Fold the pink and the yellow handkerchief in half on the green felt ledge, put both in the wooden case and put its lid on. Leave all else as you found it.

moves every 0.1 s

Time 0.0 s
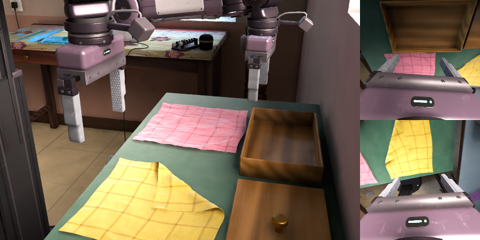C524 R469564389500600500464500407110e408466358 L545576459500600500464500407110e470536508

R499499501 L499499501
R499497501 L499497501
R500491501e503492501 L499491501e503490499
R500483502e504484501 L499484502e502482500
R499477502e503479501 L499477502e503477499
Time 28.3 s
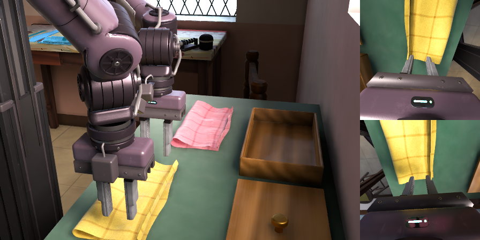C524 R474598377500600501597500477030e445474333 L486598427498600494403500523033e459525512

R461502512 L462502509506500499500
R471502509 L471502507504500499500
R482501506e496499499 L481501505502500499500
R491500504 L491500503
hold
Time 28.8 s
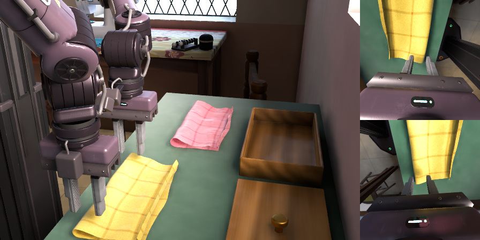C524 R463599380501600501597500477033e440474332 L474599429500600500403500523033e458525515

hold
R499499500
hold
R499499501
hold
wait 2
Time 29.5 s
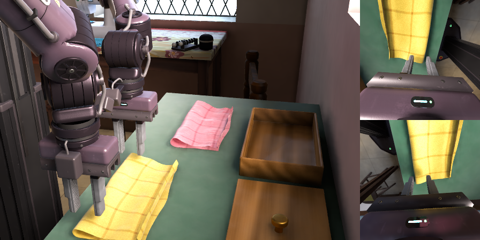C524 R463599380500600501597500477033e439474332 L475599429500600500403500523033e458525515

hold
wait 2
R498508499 L499508502
R496516497499501500500 L499516502500501500500
R496518497 L499519502
R496516497500501500500 L499517502500501500500
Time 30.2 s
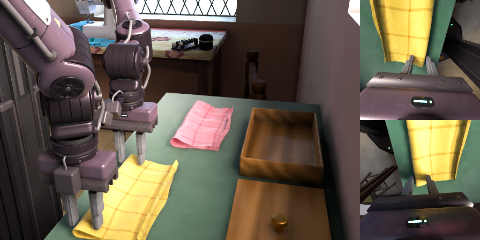C524 R461606379500600500597500476033e441477333 L474606430500600500403500524033e460524514

R497511498 L499511502
R498506501500500500489 L499505501500500500489
R501503500 L501504501500500500500
R503503500501500500478 L503504501500500500478
R505503499 L505504500
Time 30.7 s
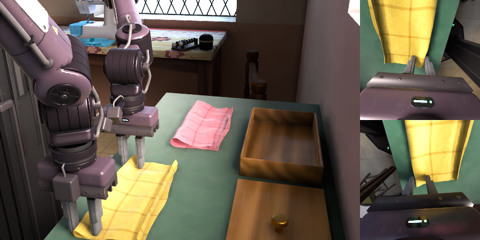C524 R462607378502600500597499475023e441478334 L475607429501600500403501524017e462524513

R506503499500500501470 L505504500500500501490
R504503500 L505504501500500501494
R504503500 L506504501500500501494
L506504501500500500494
hold
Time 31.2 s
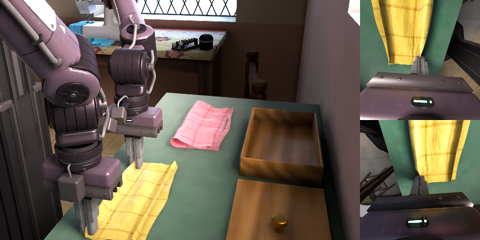C524 R463607378500600500597500475002e442478334 L477607429500600500403500525002e462524512

hold
hold
hold
R505498499 L503498502
R507491500 L506491502
R511480505500500498500 L511480506499500498500
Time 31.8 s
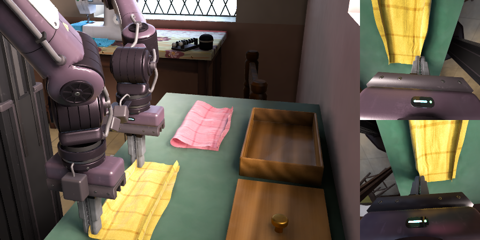C524 R465606377500600500597500475002e442477334 L478605429500600500403500525002e461525513

R516471511499500496500e502487496 L516472512499500496500
R523467519498500495500e507490498 L523468519499500495500
R528466523498500493500e510495502 L529467524498500493500
R532467524497500493500 L532467525498500492500
R533467524497500492500 L533468524498500493500
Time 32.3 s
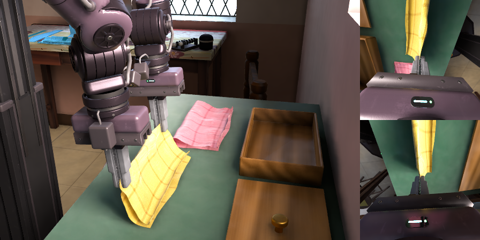C524 R479588387511599497596489475002e445473333 L492588439511599497404511525002e460523525

R532467524498500492500 L533468524498500493500
R532467525498500493500 L532467524499500492500
R531467525498501493500 L532467525499500492500
R532468525498501492500 L533468525498500492500
R535473526498500492500e534500518 L534474526498500492500
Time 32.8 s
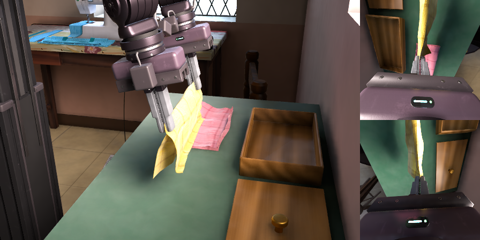C524 R495571399524597494594476475002e458473338 L509572451523597494406524524002e457521534

R537480527498500493500 L536480527498500493500
R540488527497500494500 L540488527499500494500
R542495527497500494500 L542495527499500494500
R543498528498500493500 L544498528498500493500
R543498528499500493500 L544498528498500493500
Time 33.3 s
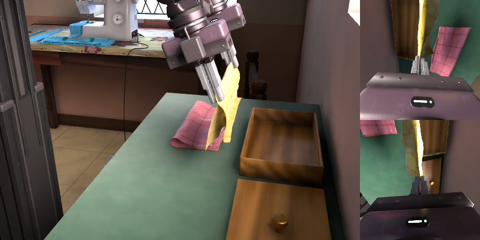C524 R518564414536593490590463476002e477476353 L531564466535593491410537524002e457519539

R543499525499500493500e524501529 L543499525499500494500
R543501520498500494500 L543501520499500494500
R544505509499499494500 L545505509498500494500
R546509498499499495500 L546509498498500495500
R546512489499500495500 L546511490499500496500
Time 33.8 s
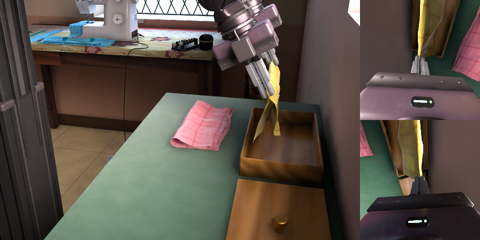C524 R546566424546588488585452478002e486477366 L560567475546588487415548522002e470516542

R545514485499500495500e508498513 L544513487500500496500
R537517487500500496500e507500514 L537516488499500496500
R527519491500500497500 L526520492499500497500
R509525496500499499500 L508525496500500499500
R492529500501499502500 L492528500501500502500
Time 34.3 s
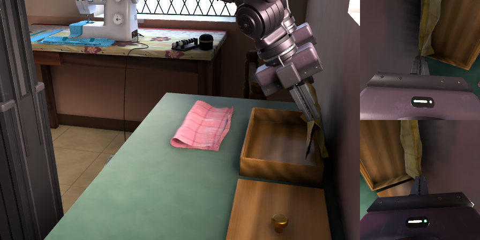C524 R564577419550585487583448478002e489479374 L578577471550586487417552522002e483514536

R480530503502500506500 L480529503502500506500
R475529504503500510500 L474529505503500510500
R473528505503500512500 L473528506503500512500
R473528506503500513500 L473528506503500513500
R473528506503500513500 L473527506503500513500
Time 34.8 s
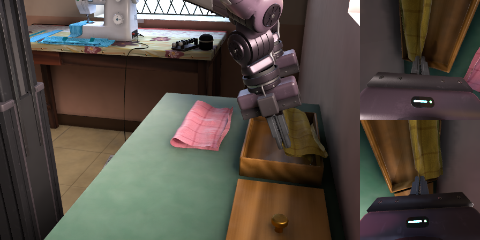C524 R552594422534594491591465476002e487487379 L565594474533594491409534524002e480517532

R474525506503500512500e499510516 L474525506504500512500
R479519505503500509500 L479519505503500509500
R485512503502500506510 L486512503502500506508
R493505500501500504508 L493505501
R499500499500500501518 L499499499500499501518
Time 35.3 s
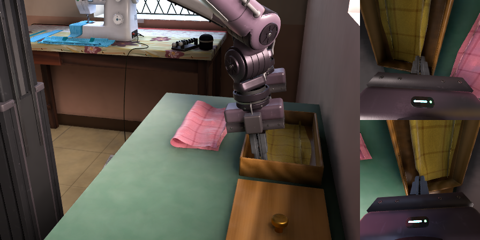C524 R543603425519598495595481475002e486491384 L556603476519598495405519525002e480518528

R500497499500500500500
R500497499 L501497500500500500500
L500498500
hold
hold
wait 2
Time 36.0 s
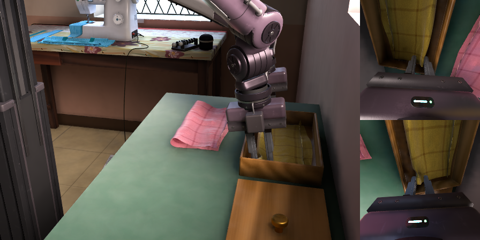C524 R543603424519598495595481475020e486491384 L557603476518598495405519525020e480518528

hold
hold
hold
R498499498 L498498498
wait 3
R499492500 L499493500
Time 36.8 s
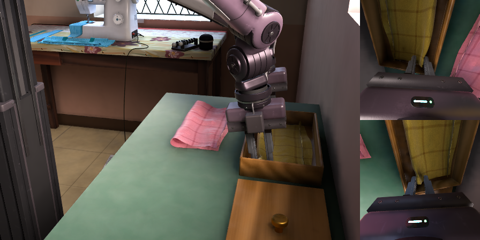C524 R543603424519598495595481475020e486491384 L556602476518598495405519525020e480518528

R498485500 L499485500
R498476500 L498476500
R495470501500500500504 L495470502500500501503
R487475508501500502500 L487475508
R478486516501500503506 L478486515501500502506
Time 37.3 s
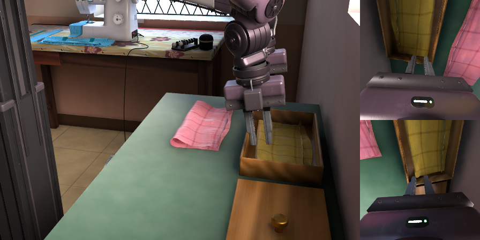C524 R542591425518598496595481475020e487486377 L555591477518598495405519525020e475519528

R469498524501501504500e501503506 L470498523502500504500e476506504
R463506529501501504509 L463506527502501505503e473504508
R460509531501500505500 L460510528501501505500
R459510531501500505503 L461510529501500505500
R460510530501500505500 L460510529502500505500
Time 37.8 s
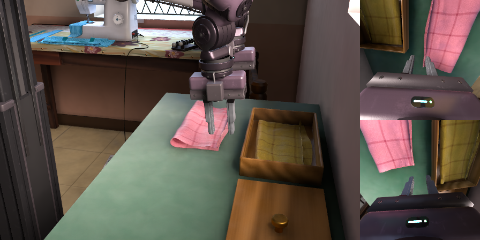C524 R521593441510600498596490474032e485491382 L535593492509600497404510526029e459521535

R461510530502500505500 L460510528502501505504
R462509528502501505500 L462509527501500505500
R464508526501501504500 L465508525501500505500
R474506520501500503500 L473506519
R483504512 L483504511501500502500
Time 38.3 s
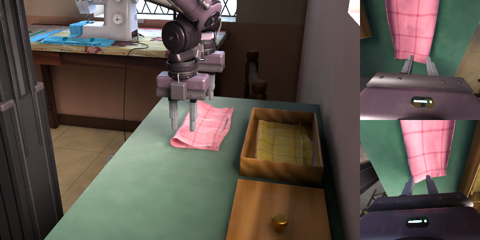C524 R502598456501600500596499473032e482499390 L515598506501600499404501527033e447516545

R491502505500500501500 L492502505e496500499
hold
R500499499
L499499499
R499500499 L498501499
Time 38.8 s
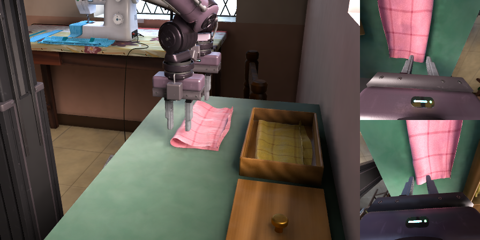C524 R500599458500600500596500473032e481499392 L514599508500600500404500526033e445516545

R497507497 L498508500
R496515495e499502501 L498515500
R496518495 L498517500
R497517495 L498517499
R497512497 L498511499
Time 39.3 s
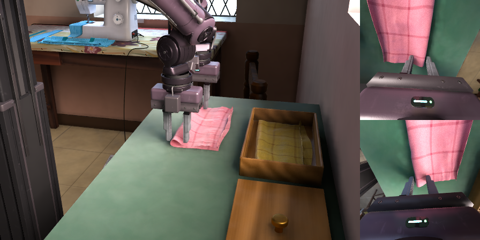C524 R499606456500600500596500473032e480501392 L513606508500600500404500527033e447515547

R499506498501500500490 L499505500500500500489
R501503498 L500504499
R503503498500500500479 L502503498500500500478
R505503497 L505503498
R504503498500500501491 L506503497500500501467
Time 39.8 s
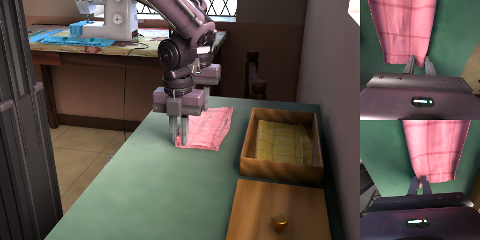C524 R500607455501600500596499473011e480501392 L515607507501600500404501527019e449516547

R503503497500500501494 L503503498
R505503497 L505504498
hold
L503504500
hold
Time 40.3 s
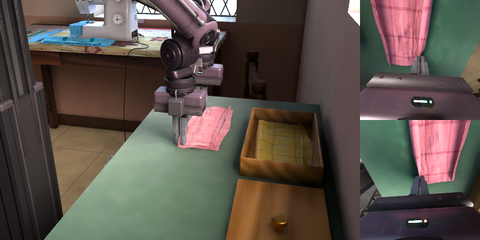C524 R501607456500600500596500474002e480501393 L515607507499600500404499527002e450517545

hold
R505497496 L504498499
R507490495 L506491498
R508477494500500497500 L508478495499500497500
R509466491499500495500 L509466491499500495500
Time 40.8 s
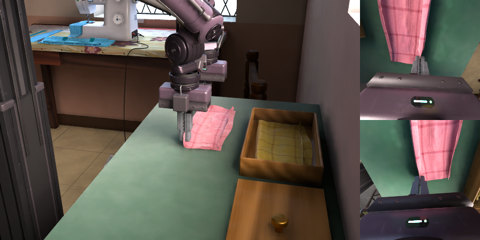C524 R503604454500600500596500473002e482499390 L518604506500600500404500527002e449517544

R511459486498499493500e509481481 L510459486498500493500
R515457482497499491500e510479480 L514456484498499491500e494504489
R518456481497500490500e509480481 L517455482498499490500e496506485
R519456481497500490500 L518456482497500490500e499507483
R520456481497500490500 L520456482497500490500e503508481
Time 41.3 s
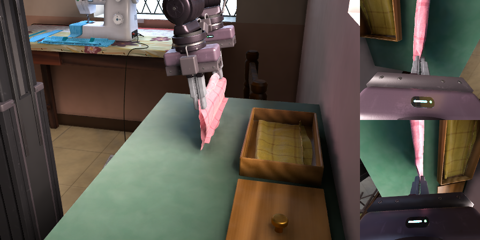C524 R513578445519598496595481474002e486488378 L527578497518598495405519526002e446519538

R521460480497499490500e509474486 L520459480497499489500e503509477
R525470476496499489500e509471486 L525469476498499489500e509504491
R530480472496500489500e504476484 L530480472498500489500e522496515
R536490471497500490500e497486482 L537489470497500489500
R540498471497500490500e493495483 L541497471496500489500
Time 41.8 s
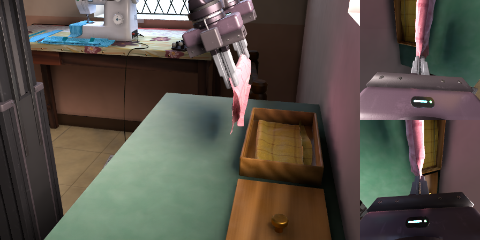C524 R529564431538592490589461477002e488476369 L543564483537592491411538523002e455520538

R543504474498500491500e495497489 L543504476497500491500
R544508479499500493500e500495497 L544509481498500493500
R544511484499500495500 L546512485499500494500
R544513487499500496500 L545514488499500495500
R539516490499500496500 L540516491499500496500
